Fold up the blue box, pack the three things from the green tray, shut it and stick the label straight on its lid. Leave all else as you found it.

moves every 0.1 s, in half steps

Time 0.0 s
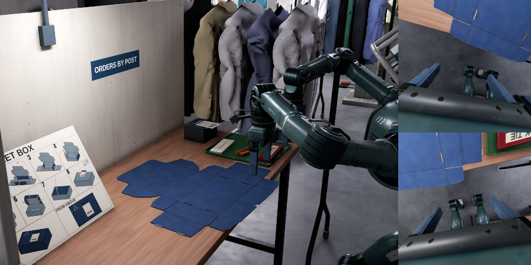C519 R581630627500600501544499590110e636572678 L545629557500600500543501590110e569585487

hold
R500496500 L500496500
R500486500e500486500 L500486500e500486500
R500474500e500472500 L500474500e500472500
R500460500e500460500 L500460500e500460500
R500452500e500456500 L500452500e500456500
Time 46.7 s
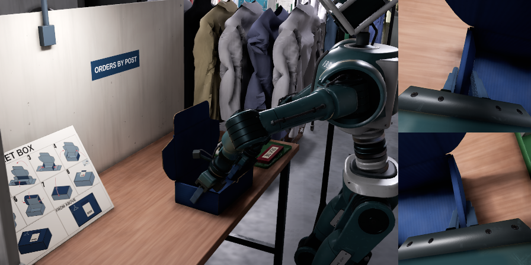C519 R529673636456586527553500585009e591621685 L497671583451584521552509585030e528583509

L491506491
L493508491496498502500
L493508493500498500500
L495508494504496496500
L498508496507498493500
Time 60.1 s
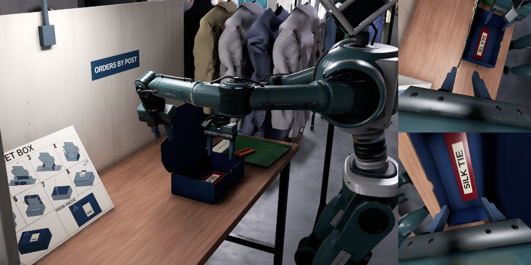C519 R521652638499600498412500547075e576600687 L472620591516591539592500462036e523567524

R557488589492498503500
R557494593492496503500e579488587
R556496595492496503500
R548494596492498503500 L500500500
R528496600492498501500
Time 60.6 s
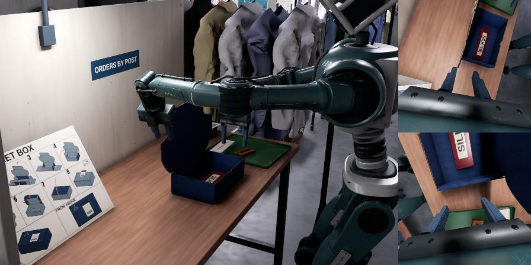C519 R534650663495600492411500545075e596598709 L472620591516591539592500462036e523567524

R504498604492498501500
R484508604492496503500
R472520603492496503500
R466528602492498503500
R464530602494498503500
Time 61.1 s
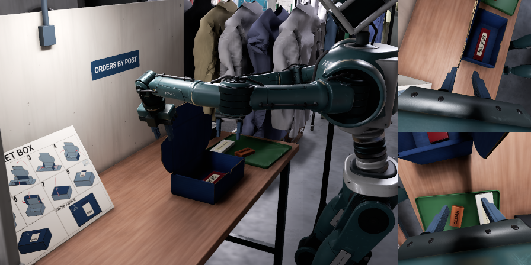C519 R528654690493599485410501543075e606595715 L472620591516591539592500462036e523567524

R462530600494498505500
R465526592494498505500
R478516559496498502500
R490506523
hold
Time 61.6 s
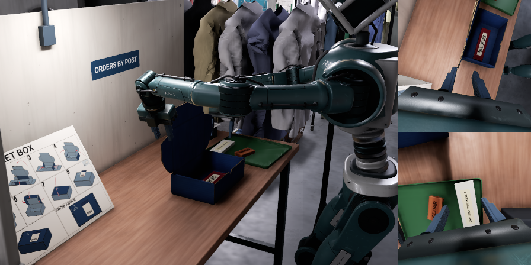C519 R523659706492598481409500542075e602596713 L472620591516591539592500462036e523567524

hold
R496534496500504500493
R494566497500508500500
R496578496
R498564498
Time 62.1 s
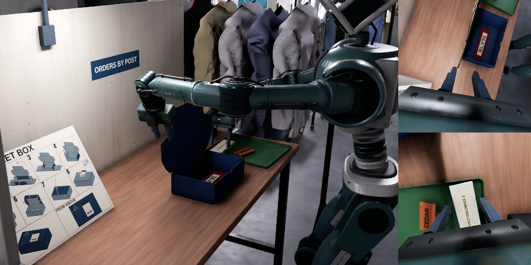C519 R522671706491598482411500545068e600600710 L472620591516591539592500462036e523567524

R500540498
R500514500500500502483
R496502502
R496500502500500500500
hold
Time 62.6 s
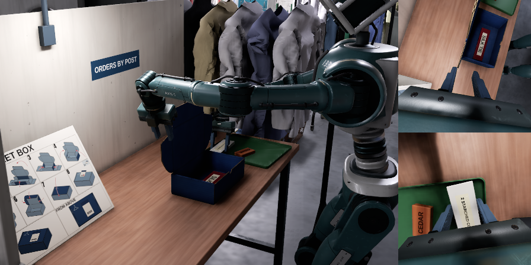C519 R521674706491598482411500545055e599602708 L472620591516591539592500462036e523567524

R498500500
R498500500500500500496
hold
R500494498e501492506
R503464488e510480517
R507432473
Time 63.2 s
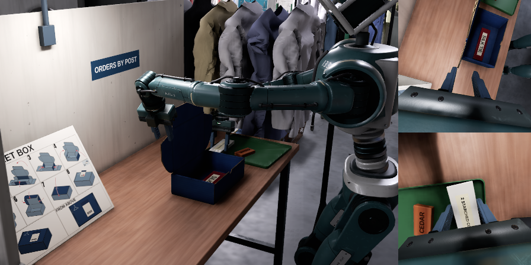C519 R521672705491598481411500545054e599601710 L472620591516591539592500462036e523567524

R521428450
R539446430500502500500
R548460419
R548464415
R541466411
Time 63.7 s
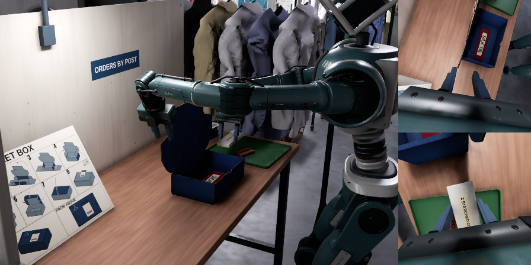C519 R530657687490598482411499546054e608597716 L472620591516591539592500462036e523567524

R531466408500502498500
R513468406
R495472406500500500500
R479478406500500500500e445506471
R468482405e434506462
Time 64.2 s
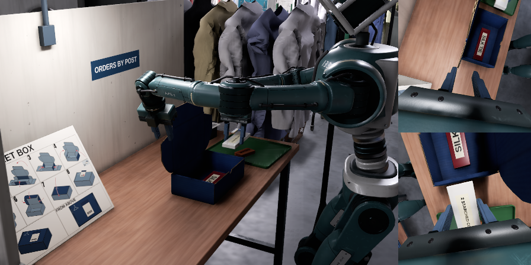C519 R532650663491598482411500546054e602598712 L472620591516591539592500462036e523567524

R460488403
R454494406500502500500
R450500406500502502500
R449504409
R449506409
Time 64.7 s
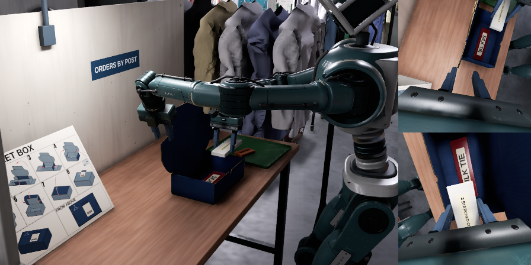C519 R521649638491598482412500547054e583601697 L472620591516591539592500462036e523567524

R447506411
R445506409500502502500
R449504417
R469502447
R488500481
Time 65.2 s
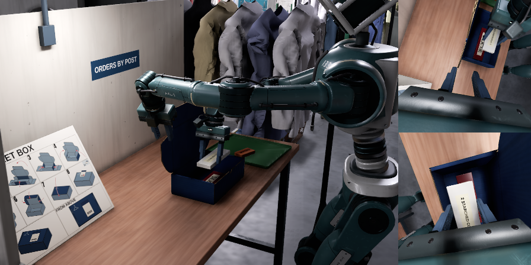C519 R509650617490598482412500548054e570601677 L472620591516591539592500462036e523567524

hold
hold
hold
hold
R492540501
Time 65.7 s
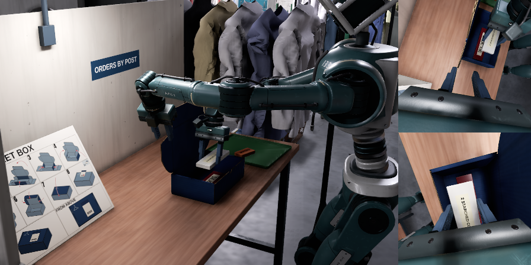C519 R508650617490598482412500548054e570601677 L472620591516591539592500462036e523567524

R486576501e502520480
R486588501
R488572503500500500500
R494556503
R498540502
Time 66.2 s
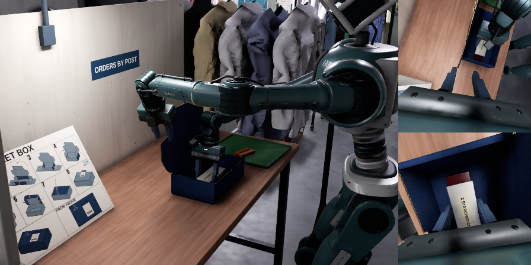C519 R505669618490598482412500548054e571607672 L472620591516591539592500462036e523567524

R500522500
hold
hold
hold
R500500500
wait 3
R500500500500500500519
R500502498
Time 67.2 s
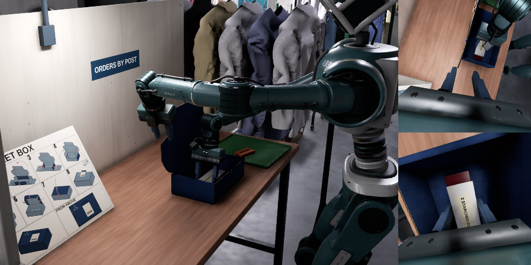C519 R505671618490598482412500548057e572608671 L472620591516591539592500462036e523567524

hold
hold
hold
hold
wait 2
R502484500
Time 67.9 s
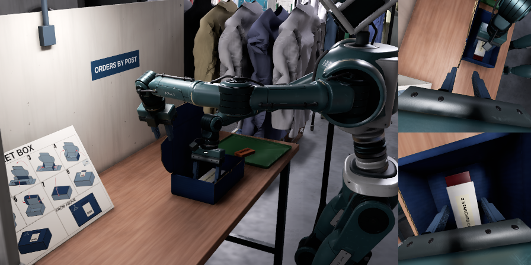C519 R505671618490598482412500548073e572608671 L472620591516591539592500462036e523567524

R508444495
R514414497
R519412508502502500500
R527432529502504498491
R540462556504508498500
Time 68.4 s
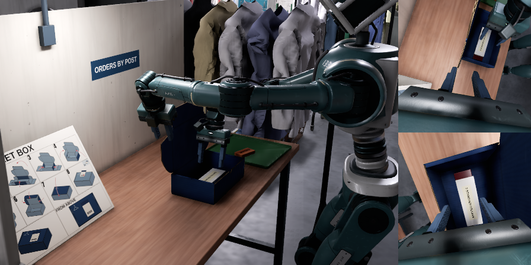C519 R510652621490598483413500550066e572603678 L472620591516591539592500462036e523567524

R550484579506510495500
R557498591506510495500
R556498593506510495500e554490577
R554500595506512495500
R550500596506512495500
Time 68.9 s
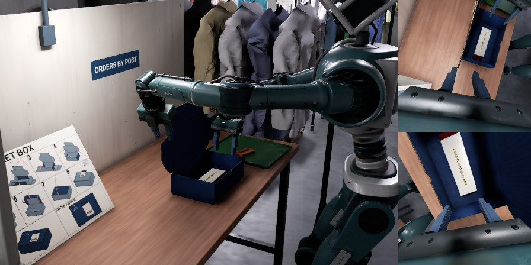C519 R524651645492599489419500558064e585601698 L472620591516591539592500462036e523567524

R548504598505512493500
R544506598505510493500
R542510598506510495500
R540512599506512495500
R540514599505512493500
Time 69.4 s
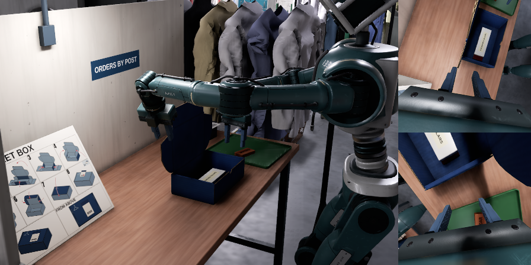C519 R535653670495600494425500566064e601598711 L472620591516591539592500462036e523567524

R540516597505512493500
R542518594506510495500
R542518594506510495500
R542518594505512493500
R536516579506510495500
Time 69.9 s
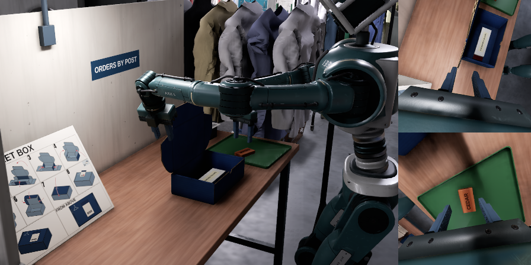C519 R546658695500600499432500573064e616594719 L472620591516591539592500462036e523567524

R520508544
R505502514
R500500500500500498500
hold
hold
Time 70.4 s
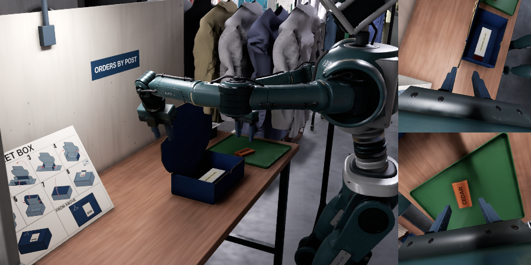C519 R548659699500600500433500574064e619593720 L472620591516591539592500462036e523567524

R503536494e498504498
R505570489
R505582491
R502566496
R500540500
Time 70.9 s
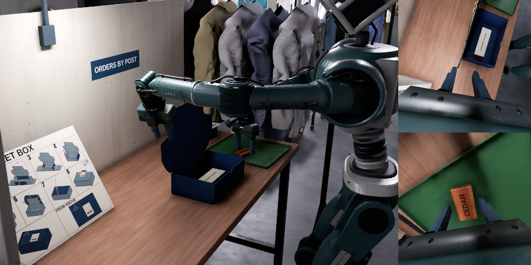C519 R548674697501600500433500574064e618598718 L472620591516591539592500462036e523567524

hold
hold
R502500500500500502476
hold
R500500500
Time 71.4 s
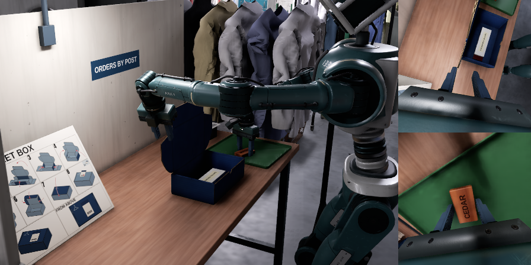C519 R549675697500600500433500574046e618599718 L472620591516591539592500462036e523567524

hold
hold
hold
R500500500500500500495
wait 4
R493460487
R485424469
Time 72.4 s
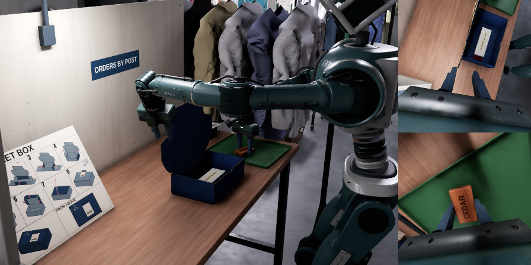C519 R547670696499600500433500574044e618598718 L472620591516591539592500462036e523567524

R473418446
R462438425
R457450414
R457452412
R457454410
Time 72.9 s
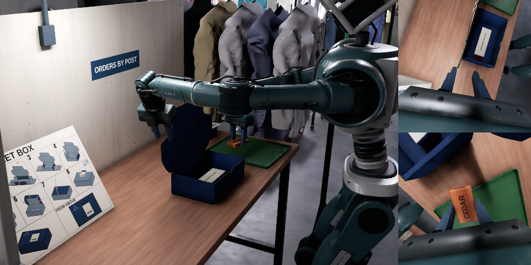C519 R538654675500600500433500574044e605598714 L472620591516591539592500462036e523567524

R457458408e424500459
R454472404e423504449
R454486400e422506439
R452498398
R448502401500500502500
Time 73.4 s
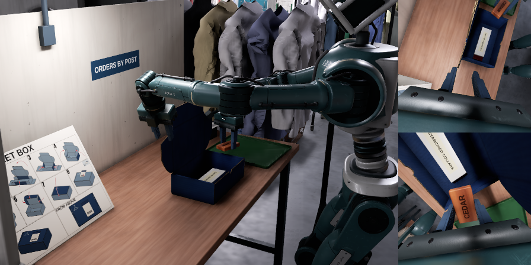C519 R526650650501600500433501574044e585599700 L472620591516591539592500462036e523567524

R446504401
R446504401
R446504401
R448502407
R468502441
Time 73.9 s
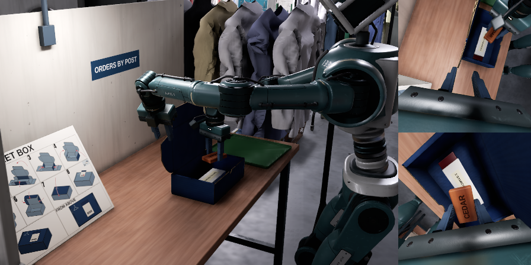C519 R513650624501600500433501574044e569600677 L472620591516591539592500462036e523567524

R488500479
hold
R500500502
R500506500
R492534505502500500500
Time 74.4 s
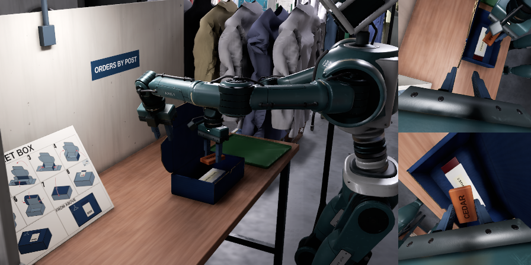C519 R512651624500600500433500574044e568600674 L472620591516591539592500462036e523567524

R487562509
R487568509
R490556505
R496544502
R498534502
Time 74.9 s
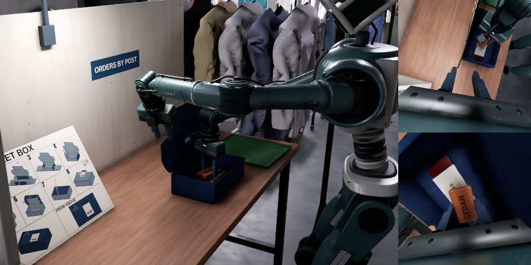C519 R509666626500600500433500574044e569604670 L472620591516591539592500462036e523567524

R500518500
hold
hold
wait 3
R500500502
hold
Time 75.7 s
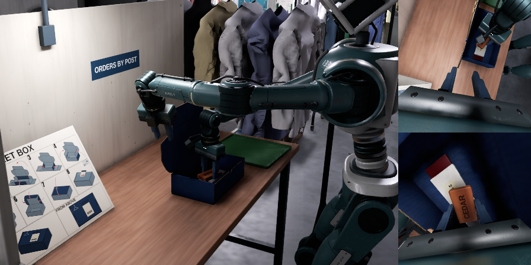C519 R509668626500600500433500574044e570605670 L472620591516591539592500462036e523567524

hold
hold
R500500500500500500518
hold
hold
hold
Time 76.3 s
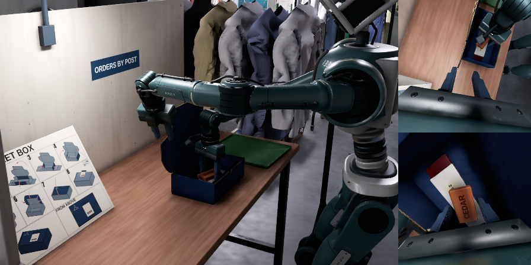C519 R509668626500600500433500574062e570605670 L472620591516591539592500462036e523567524

hold
hold
R504478498e495486511
R510438495
R519416504496498502474
R526422521493498507500
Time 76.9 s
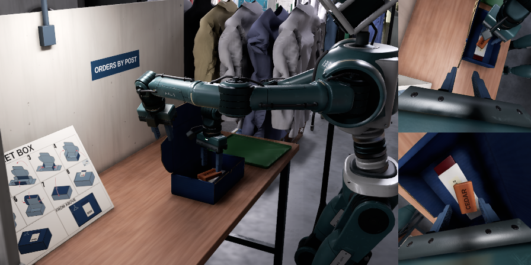C519 R511657625499600499433500574062e569602674 L472620591516591539592500462036e523567524

R535442547487496511500
R541458566481494516500
R546470578478492518500
R548472582478492518500
R548472582478492518500
